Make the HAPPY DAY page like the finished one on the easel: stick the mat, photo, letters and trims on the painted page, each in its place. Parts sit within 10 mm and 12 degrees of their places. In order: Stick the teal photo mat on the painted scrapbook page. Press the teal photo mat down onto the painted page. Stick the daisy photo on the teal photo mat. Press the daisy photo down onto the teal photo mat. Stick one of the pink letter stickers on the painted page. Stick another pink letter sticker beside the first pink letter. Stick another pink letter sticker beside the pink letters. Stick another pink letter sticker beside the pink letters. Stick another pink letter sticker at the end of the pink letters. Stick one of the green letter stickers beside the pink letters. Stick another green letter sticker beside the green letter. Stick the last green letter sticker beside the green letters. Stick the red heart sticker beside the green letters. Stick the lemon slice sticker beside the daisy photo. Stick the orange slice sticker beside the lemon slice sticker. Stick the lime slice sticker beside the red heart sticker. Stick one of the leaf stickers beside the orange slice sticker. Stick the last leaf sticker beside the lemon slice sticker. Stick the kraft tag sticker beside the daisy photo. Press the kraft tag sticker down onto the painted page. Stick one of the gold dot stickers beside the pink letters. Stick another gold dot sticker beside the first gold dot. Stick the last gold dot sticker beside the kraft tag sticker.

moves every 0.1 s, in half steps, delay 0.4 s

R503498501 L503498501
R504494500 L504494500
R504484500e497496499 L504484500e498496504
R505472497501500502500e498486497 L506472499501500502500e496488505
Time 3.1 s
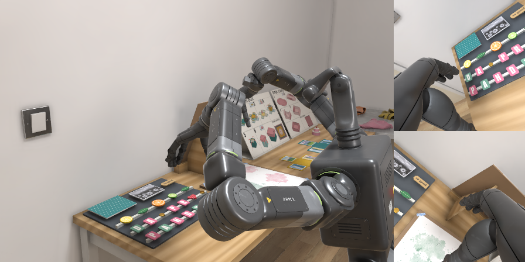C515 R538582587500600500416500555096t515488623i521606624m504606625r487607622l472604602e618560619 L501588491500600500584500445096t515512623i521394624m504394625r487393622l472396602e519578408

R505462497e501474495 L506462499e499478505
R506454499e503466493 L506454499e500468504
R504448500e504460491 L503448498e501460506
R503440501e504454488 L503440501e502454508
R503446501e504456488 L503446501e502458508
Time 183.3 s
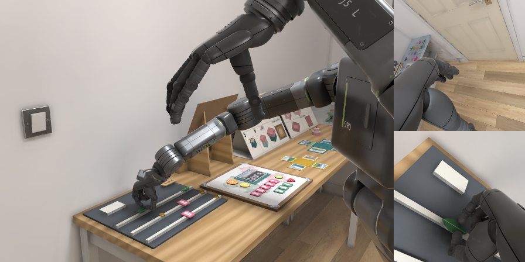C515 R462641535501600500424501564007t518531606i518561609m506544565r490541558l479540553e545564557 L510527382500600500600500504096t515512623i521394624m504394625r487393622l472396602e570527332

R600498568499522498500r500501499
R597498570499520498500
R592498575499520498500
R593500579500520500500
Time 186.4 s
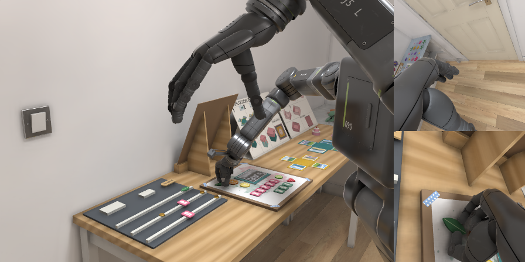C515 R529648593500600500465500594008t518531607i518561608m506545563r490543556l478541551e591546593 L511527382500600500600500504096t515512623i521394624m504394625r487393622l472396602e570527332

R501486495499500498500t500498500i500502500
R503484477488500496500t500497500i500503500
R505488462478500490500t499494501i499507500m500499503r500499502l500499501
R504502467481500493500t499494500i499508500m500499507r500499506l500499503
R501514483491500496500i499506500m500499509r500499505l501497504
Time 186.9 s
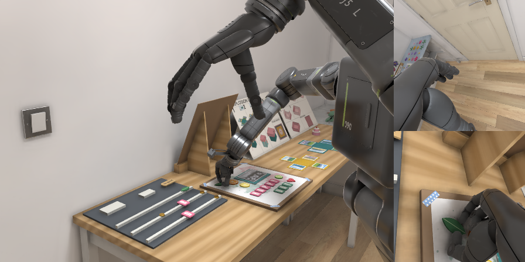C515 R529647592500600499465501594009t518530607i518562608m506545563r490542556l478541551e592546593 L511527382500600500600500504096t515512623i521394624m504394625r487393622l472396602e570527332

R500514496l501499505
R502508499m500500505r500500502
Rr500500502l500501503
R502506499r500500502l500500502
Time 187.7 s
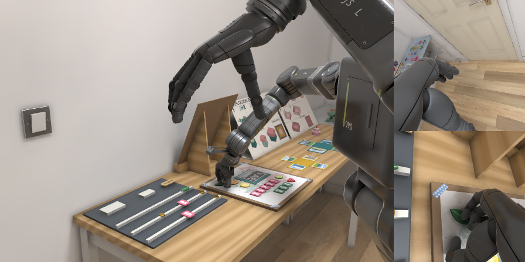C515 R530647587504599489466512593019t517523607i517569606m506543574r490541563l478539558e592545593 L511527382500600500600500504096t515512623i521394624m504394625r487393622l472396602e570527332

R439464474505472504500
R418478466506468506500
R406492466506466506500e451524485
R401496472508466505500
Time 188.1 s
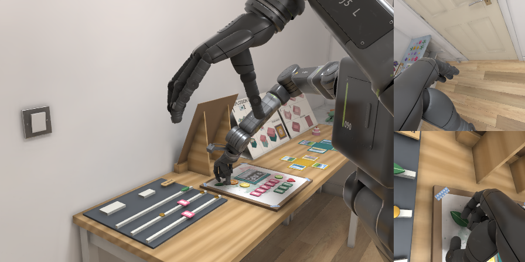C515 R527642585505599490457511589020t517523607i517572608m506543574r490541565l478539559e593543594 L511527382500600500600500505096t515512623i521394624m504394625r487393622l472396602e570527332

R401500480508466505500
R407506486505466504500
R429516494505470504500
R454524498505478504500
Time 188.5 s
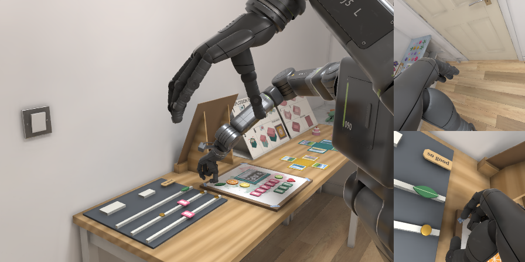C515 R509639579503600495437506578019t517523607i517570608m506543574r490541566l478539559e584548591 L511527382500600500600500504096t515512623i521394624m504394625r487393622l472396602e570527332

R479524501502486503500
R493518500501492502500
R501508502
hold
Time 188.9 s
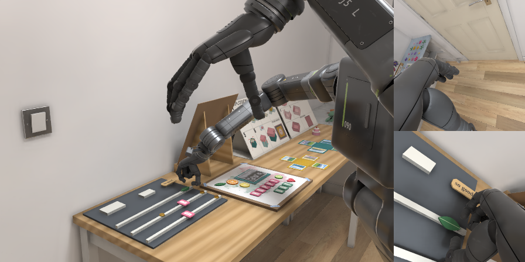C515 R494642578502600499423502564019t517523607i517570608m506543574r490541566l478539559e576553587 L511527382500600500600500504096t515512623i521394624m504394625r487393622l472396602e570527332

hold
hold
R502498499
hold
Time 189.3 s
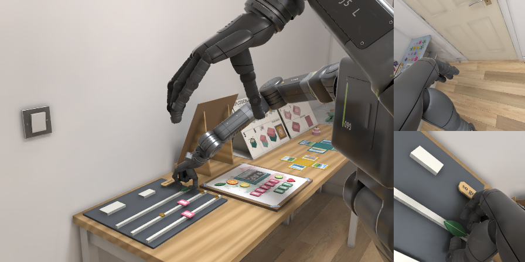C515 R493645578501600500421501561019t517523607i517570608m506543574r490541566l478539559e575554586 L511527382500600500600500504096t515512623i521394624m504394625r487393622l472396602e570527332

hold
R501498497
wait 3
R502504499t500503500i501497500
R502508499t500505500i501494500
hold
Rt500503500i500494500
Rt500502500i500495500
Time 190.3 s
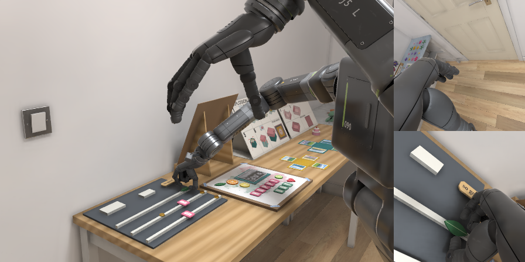C515 R493645578501600500421501561019t517523607i517570608m506543574r490541566l478539559e575554586 L511527382500600500600500504096t515512623i521394624m504394625r487393622l472396602e570527332

Rt500502500i501494500
Rt500503500i500500499
Rt500504500
Rt500504500i500501499
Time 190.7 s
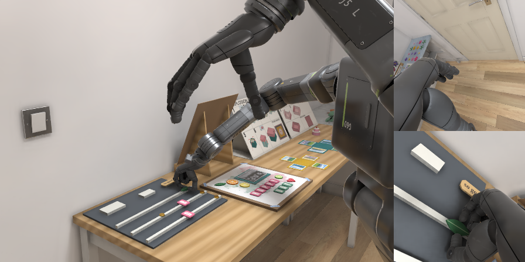C515 R493646578501600500421501561011t517528607i518564608m506543574r490541566l478539559e575555586 L511527382500600500600500504096t515512623i521394624m504394625r487393622l472396602e570527332

Rt501500499i501496499
Rt501501498i501493498m500500498r500500498l501500498
R500500500m500500497r500500497
R502500499t500503498m500500497l501500497
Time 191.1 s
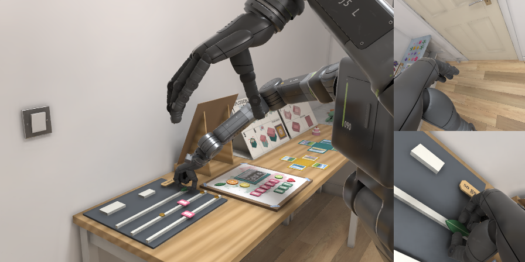C515 R493646578501600500421501561007t517531607i518563608m507543574r490541566l478539559e575555586 L511527382500600500600500504096t515512623i521394624m504394625r487393622l472396602e570527332

Rt500504498i501494498m500500497r500500497
Rm500500497r500500497l500500498
R502498499t500504498m500500497l500500498
R502492499m500500497r500500497l500501498
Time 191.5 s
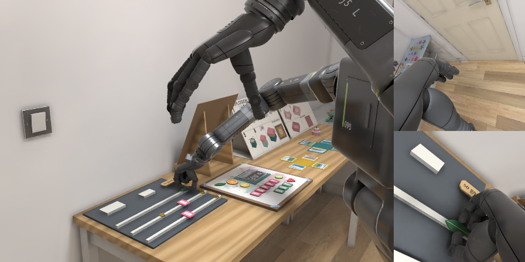C515 R493646578501600500421501561008t518530606i518562608m507543572r490541564l479539557e575555586 L511527382500600500600500504096t515512623i521394624m504394625r487393622l472396602e570527332

R504484500500498500500
R513468499501492502500i501493497m500500497r500501497l500501498
R529456501501488502500
R561460500498484501500
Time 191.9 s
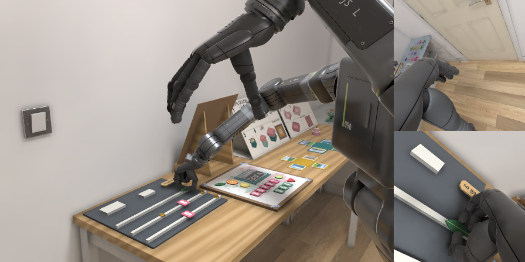C515 R493646578501600500421501561008t518530607i518562608m507544568r490540560l479540554e575555586 L511527382500600500600500504096t515512623i521394624m504394625r487393622l472396602e570527332

R590474501498480501500m500501498r499501498l500501498
R610486501500476500500
R615492500500476500500
R615498500499476498500
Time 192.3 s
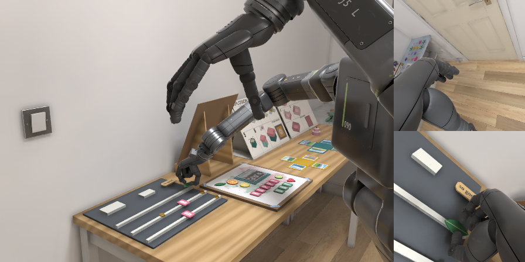C515 R498640578500600500417500555008t518530607i518562608m507544565r491541558l479541553e582549590 L511527382500600500600500504096t515512623i521394624m504394625r487393622l472396602e570527332

R615500500499478498500
R613502501500478500500
R609506502500478500500
R590518501499480498500
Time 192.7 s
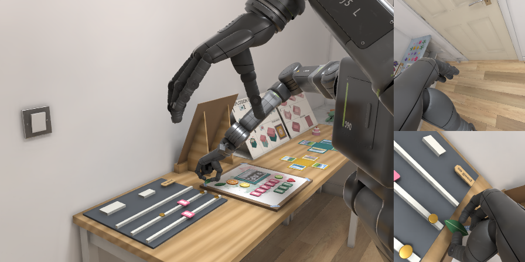C515 R520638579500600500409500541008t518530607i518562608m507545563r490542556l478542551e597539595 L511527382500600500600500504096t515512623i521394624m504394625r487393622l472396602e570527332

R567528499499482498500
R537530499499488498500
R512524500500492500500
R499514498
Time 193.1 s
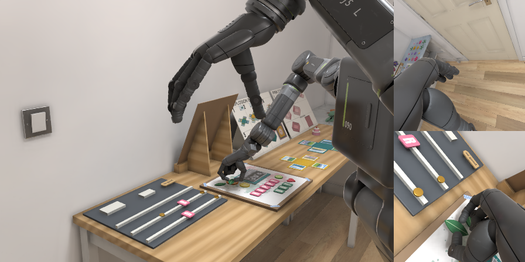C515 R541639579500600500404500528008t518530607i518562608m507545563r490542556l478542551e607530595 L511526382500600500600500504096t515512623i521394624m504394625r487393622l472396602e570527332

R499504498
hold
hold
hold
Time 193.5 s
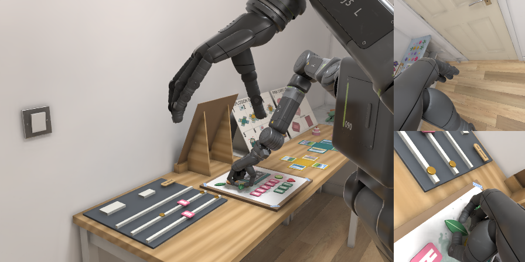C515 R546645579500600500402501521008t518530607i518562608m507545563r490542556l478542551e607531595 L511527382500600500600500504096t515512623i521394624m504394625r487393622l472396602e570527332

hold
R497498499
R496498500
hold
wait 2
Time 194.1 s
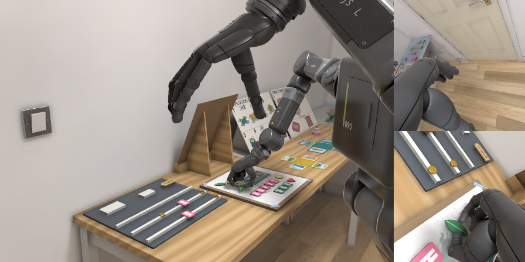C515 R546645579500600500402501522008t518530607i518562608m507545563r490542556l478542551e607531595 L511526382500600500600500504096t515512623i521394624m504394625r487393622l472396602e570527332

R499510498500498500500
R499522498500496500500
R499522498500496500500
R499512498
hold
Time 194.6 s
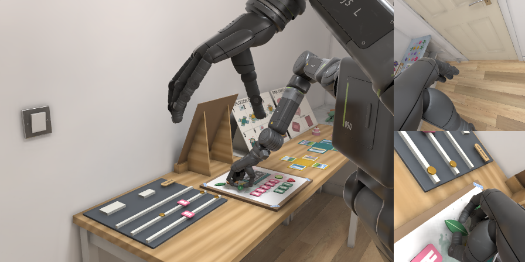C515 R545645579500600500402500521008t518530607i518562608m507545563r490542556l478542551e606532595 L511526382500600500600500504096t515512623i521394624m504394625r487393622l472396602e570527332

hold
hold
Ri501495499r500501500
R499500498t500501499i500498499
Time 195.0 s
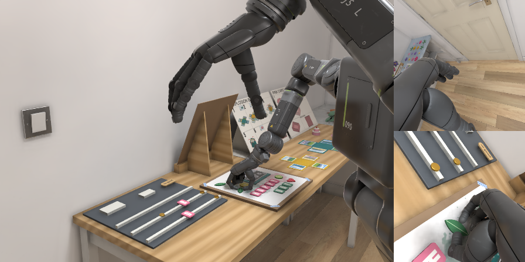C515 R545648579500600500402500520008t518530607i518562608m507545563r490542556l478542551e605533595 L511526382500600500600500504096t515512623i521394624m504394625r487393622l472396602e570527332

R499492498t500499500i500501500r500499500
R503486498499500498500t500498500r500499500
R522484494497500488500t500497500i500502500
R542488488496500479500t499495500i499506500m500499503r500499502l500499502
R536502490496500482500t499491500i499511500m500500506r500499503l500499503
R516514495t499493500m500500506r500499507l501497504
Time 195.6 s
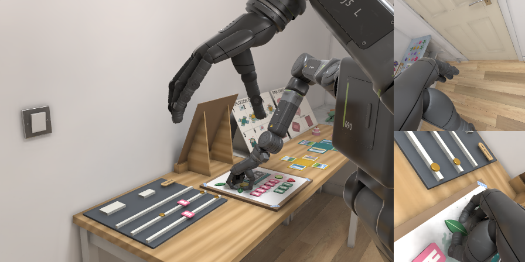C515 R545647579501600500402501519009t518529607i518562608m507545563r490541556l478542551e606532595 L511527382500600500600500504096t515512623i521394624m504394625r487393622l472396602e570527332

R502514499m500500506l501499505
Rm500499505
Rr500501503l500500503
R499504498i499504502m500500503r500500502
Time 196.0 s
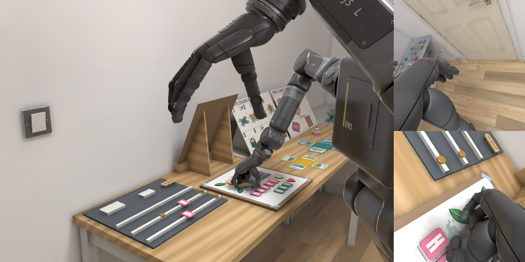C515 R551647578511599497403511520022t517520607i517571606m507544569r490540561l478539554e607530595 L511526382500600500600500504096t515512623i521394624m504394625r487393622l472396602e570527332

R499492498r500500502l500500502
R495480499502504499500i499505503e514492501
R474466499503508501500i499503501r500500501
R451460497501512502500i500499500
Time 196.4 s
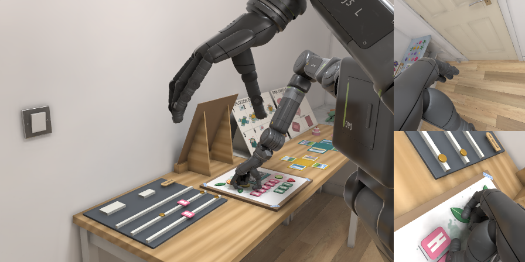C515 R551647578510599497403511520022t517520607i517571606m507543573r490541565l478539558e607530595 L511526382500600500600500504096t515512623i521394624m504394625r487393622l472396602e570527332

R423466500501514502500i500498499
R400480500502516503500
R385490504502516503500
R386496509502518503500
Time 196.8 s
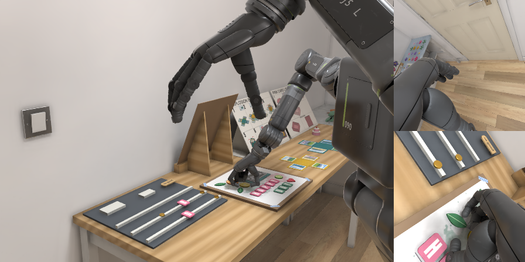C515 R547642577510599498403510524025t517520607i516575608m507544574r490540566l478539559e608529595 L511526382500600500600500505096t515512623i521394624m504394625r487393622l472396602e570527332

R387498515502518503500
R389498518503518505500
R390498523503518505500
R390498527503518505500
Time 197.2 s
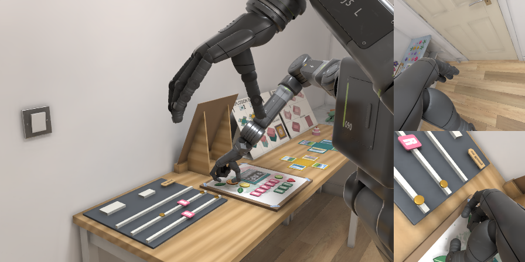C515 R526639578508600498407508535024t517520607i516574608m507544574r490540566l478539559e600537595 L511527382500600500600500504096t515512623i521394624m504394625r487393622l472396602e570527332

R390500532503518505500e428538474
R393500532503518505500
R395502536503518505500
R402506536502516503500
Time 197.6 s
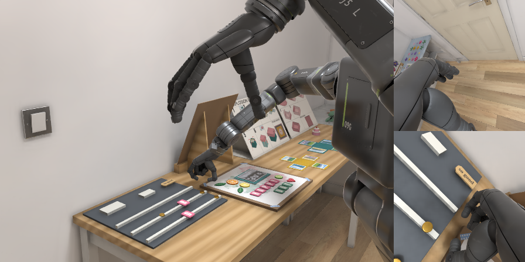C515 R504639583505600498411505546024t517520607i516574608m507544574r490540566l478539559e587547592 L511527382500600500600500504096t515512623i521394624m504394625r487393622l472396602e570527332

R424514532502514503500
R445520524502512503500
R472522515502508503500
R490518506
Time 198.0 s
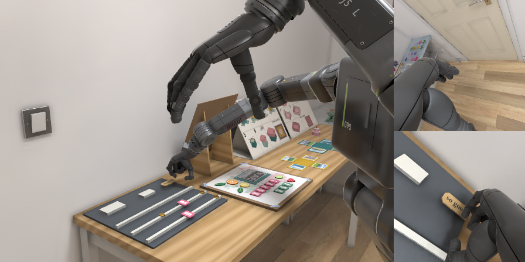C515 R483641590503600499417503556024t517520607i516574608m507544574r490540566l478539559e572555585 L511527382500600500600500504096t515512623i521394624m504394625r487393622l472396602e570527332

hold
hold
hold
R502498499
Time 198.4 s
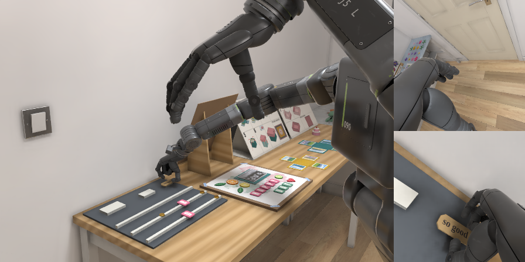C515 R475645593501600499420501561024t517520607i516574608m507544574r490540566l478539559e565559579 L510527382500600500600500504096t515512623i521394624m504394625r487393622l472396602e570527332

hold
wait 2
R504496500
hold
hold
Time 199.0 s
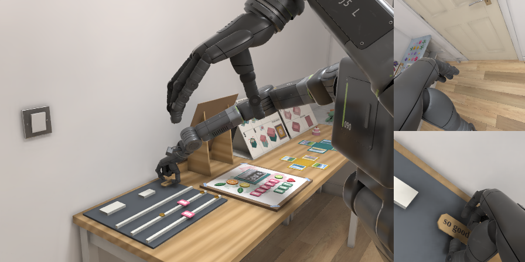C515 R475645593501600499420501561024t517520607i516574608m507544574r490540566l478539559e565560579 L511527382500600500600500504096t515512623i521394624m504394625r487393622l472396602e570527332

hold
R502502499t500502500i500497500
R501506497t500504500i500495500
R501506497
Rt501504500i501495500
Ri501495500
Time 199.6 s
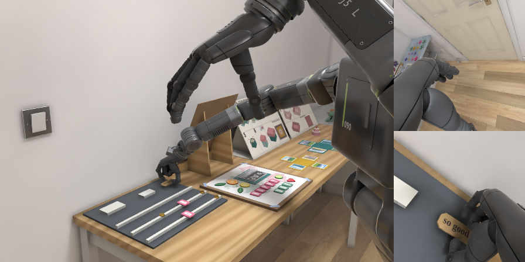C515 R476645593501600499420501561024t517520607i516573608m507544574r490540566l478539559e565560579 L511527382500600500600500504096t515512623i521394624m504394625r487393622l472396602e570527332

Rt501502500i501495500
Rt500502500i500495500
Rt500503500i499500500
Rt500501499i500499499
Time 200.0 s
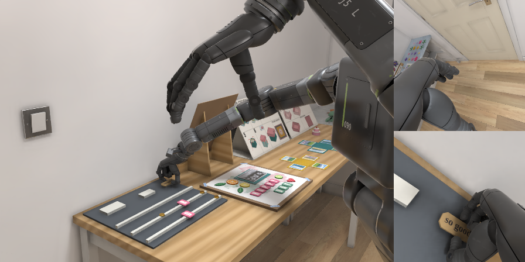C515 R476647593501600499421501561015t517525607i517567608m507544574r490540566l478539559e565560578 L511527382500600500600500504096t515512623i521394624m504394625r487393622l472396602e570527332

Ri501497498m500500499r500500499
Rt500502498i501494498m500500497r500500497l501500498
Rt500503499
Rt500504499i501494498m500500497r500500497l501500497
Rt500505498i501493497m500500497r500500497
Rm500500497l500500498
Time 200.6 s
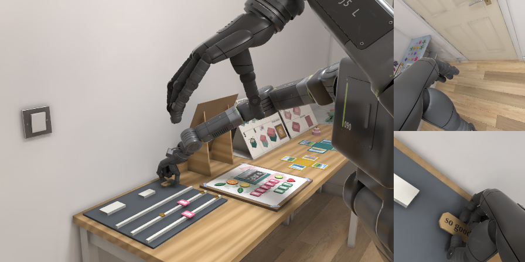C515 R476646593501600499421501561013t518526606i518565608m507544574r490540566l478539559e565560578 L511527382500600500600500504096t515512623i521394624m504394625r487393622l472396602e570527332

R502496499m500500497r500500497l500500498
R502490499
R505482497m500500497r500501497l500501498
R516468488
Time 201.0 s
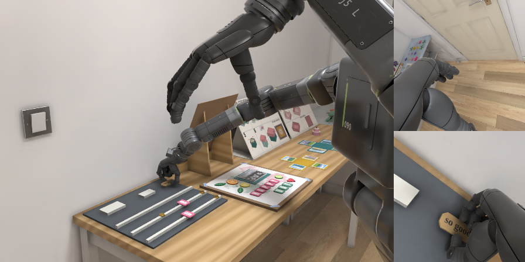C515 R476646593501600499420501561013t517527607i517565608m507544569r490540561l479540556e565560578 L511527382500600500600500504096t515512623i521394624m504394625r487393622l472396602e570527332

R534460475m500500497r500501498l500501498
R562464455
R586474445m500501498r500501498l500501498
R605484441
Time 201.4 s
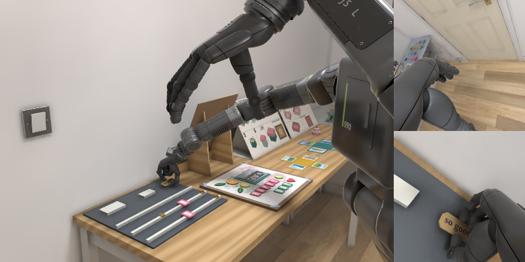C515 R476645593501600499420501561013t518527607i517565608m507544567r490541559l479540554e566559580 L510527382500600500600500504096t515512623i521394624m504394625r487393622l472396602e570527332

R613490450
R620496467m500501499r499501499
R621498487
R620498513
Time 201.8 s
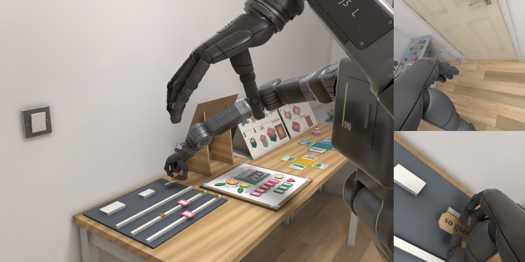C515 R489639584500600500421500561013t518527607i517565608m507544564r490542557l478541552e578553588 L511527382500600500600500504096t515512623i521394624m504394625r487393622l472396602e570527332

R613498536
R605500560
R593500577
R581500591
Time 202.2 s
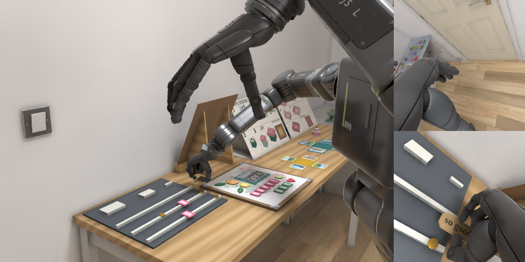C515 R511638579500600500421500561014t518527607i517565608m507545563r490542556l478542551e593544594 L511527382500600500600500504096t515512623i521394624m504394625r487393622l472396602e570527332

R570500600
R562502605e535468500
R557504608
R548504609
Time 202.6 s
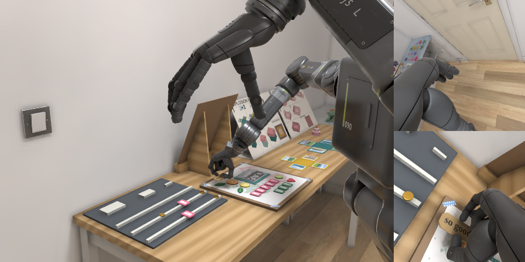C515 R531638591500600499421500561014t518527607i517565608m507546563r490542556l478542551e604532595 L511527382500600500600500504096t515512623i521394624m504394625r487393622l472396602e570527332

R544508611
R534514594
R523520573
R512524539
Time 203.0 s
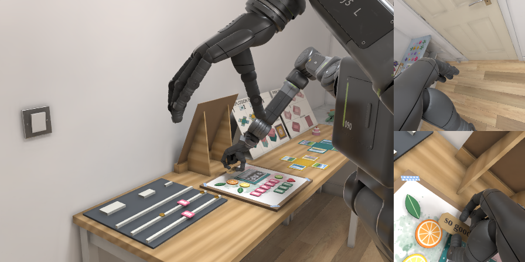C515 R544639615500600499420501561014t518527607i517565608m507546563r490542556l478542551e609527595 L511526382500600500600500504096t515512623i521394624m504394625r487393622l472396602e570527332

R504520518
R501512502
hold
hold
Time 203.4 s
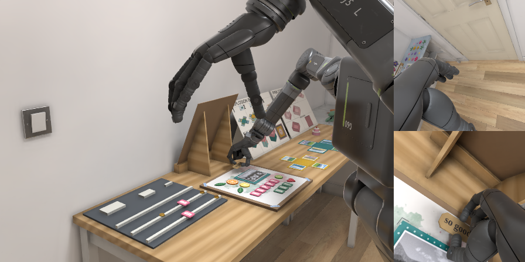C515 R550643631501600499420501561014t518527607i517565608m507546563r490542556l478542551e609531595 L511526383500600500600500504096t515512623i521394624m504394625r487393622l472396602e570527332

R499498498
hold
R499504498
R498516497
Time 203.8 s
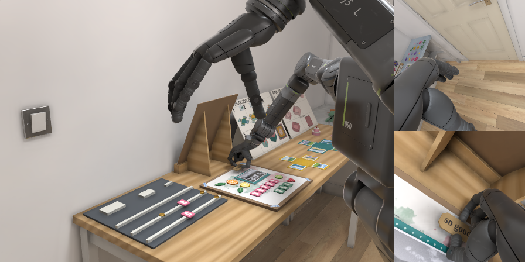C515 R550645631500600499420501561014t518527607i517565608m507546563r490542556l478542551e608533595 L511526382500600500600500504096t515512623i521394624m504394625r487393622l472396602e570527332

R497520495
R495514496
R499506498
hold
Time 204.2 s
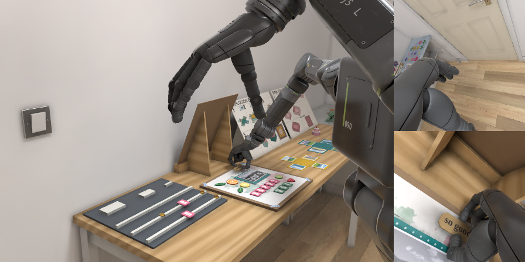C515 R550646631501600499421501561014t518527607i517565608m507546563r490542556l478542551e608534595 L511526382500600500600500504096t515512623i521394624m504394625r487393622l472396602e570527332

hold
hold
R500502496t499503498i501495498
R500498496t499501499i500498499
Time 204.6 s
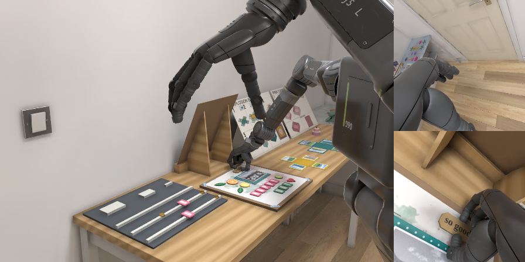C515 R550648631501600499421501561014t518527607i517565608m507546563r490542556l478542551e606535595 L511527382500600500600500504096t515512623i521394624m504394625r487393622l472396602e570527332

R500492496t500499500i500501500
R500484496t500498500i500501500
R502482496501500497500t500497500i500502500
R505484492497500495500t499496500i499505500m500499502r500499501l500499501
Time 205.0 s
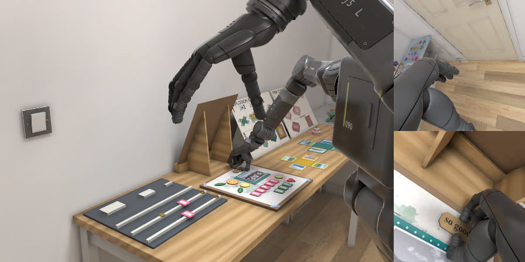C515 R550648631501600499421502561014t518527607i517565608m507546563r490542556l478542551e606535595 L511527382500600500600500504096t515512623i521394624m504394625r487393622l472396602e570527332

R506490491495500491500t499498500i499504500m500499505r500497503l500500503
R506492491492500491500m500500506r500498506l500499503
R507496493492500491500m500500506l501497504
R506496494493500493500m500500505l501498505
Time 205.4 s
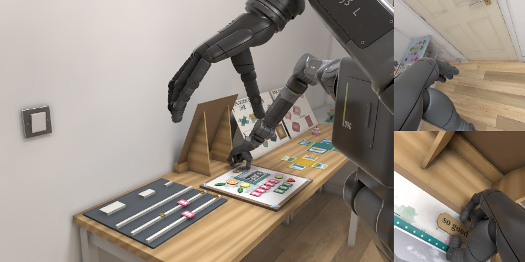C515 R551646630503600498421503561018t518524607i517568608m507545563r490542556l478541551e607533595 L511526383500600500600500504096t515512623i521394624m504394625r487393622l472396602e570527332

R504496495496500493500m500499505r500500502l500500503
R503494493496500493500r500500502l500501503
R508492498496502493500r500500502l501500502
R511492498496502493500r500500502l501500501
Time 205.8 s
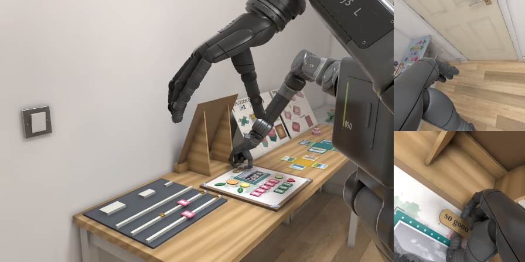C515 R552645629508599493421511560020t517523607i517570608m507545571r490540562l478539556e604530595 L511526382500600500600500504096t515512623i521394624m504394625r487393622l472396602e570527332

R506496494496500493500r500500502l501500501
R500506488494498494500r500500502e461492493
R498518489e472508496
R500520496e490516499
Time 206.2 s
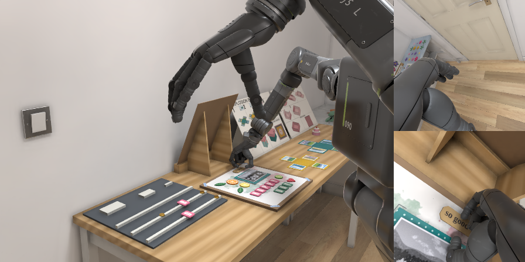C515 R554644629513599490422516561019t517523607i517570608m507544574r490540564l479539559e599526595 L511526383500600500600500504096t515512623i521394624m504394625r487393622l472396602e570527332

Re501514502
hold
hold
R504498495
